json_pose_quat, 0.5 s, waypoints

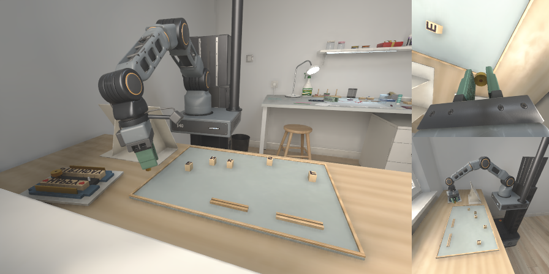R 615 77 94, -10 19 -98, 87 49 1, 24. Base. Camera 996 361 312, -89 -31 -33, -32 95 -1
{"arm": {"position": [0.615, 0.077, 0.094], "rotation": [0.090, -0.504, -0.857, -0.056], "gripper": 0.024}, "base": [0.000, 0.000, 0.000]}

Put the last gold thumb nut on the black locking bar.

{"arm": {"position": [0.638, -0.057, 0.093], "rotation": [0.100, -0.323, -0.941, -0.036], "gripper": 0.001}}
